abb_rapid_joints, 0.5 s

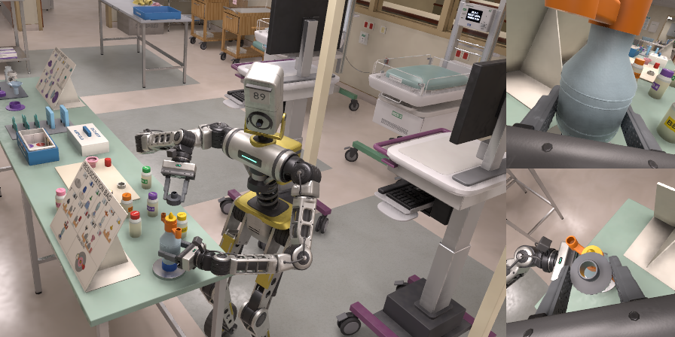R joints 86 31 -62 115 -113 86 44, 469 -23 278, 54 38 -75, 57 -82 0, 48. L joints 30 24 -37 86 -68 46 -74, 504 -6 94, 24 -97 -9, -97 -24 0, 70. Torso joints 417. Base. Camera 1434 1038 1159, -70 -54 -46, -65 76 10
T_ROB_R: MoveAbsJ [85.8,30.8,-62.1,115.1,-112.7,85.9,44.2], vmax, fine, tool0;
T_ROB_R: g_MoveTo 47.9;
T_ROB_L: MoveAbsJ [30.1,24.4,-36.7,86.1,-68.1,46.5,-74.5], vmax, fine, tool0;
T_ROB_L: g_MoveTo 70.4;
Set_torso [417.0];
Set_base [0.0,0.0,0.0];

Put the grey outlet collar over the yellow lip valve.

T_ROB_R: MoveAbsJ [85.8,28.8,-62.8,111.5,-113.3,84.8,42.4], vmax, fine, tool0;
T_ROB_R: g_MoveTo 37.9;
T_ROB_L: MoveAbsJ [30.0,24.4,-36.6,86.0,-68.1,46.5,-74.5], vmax, fine, tool0;
T_ROB_L: g_MoveTo 60.4;
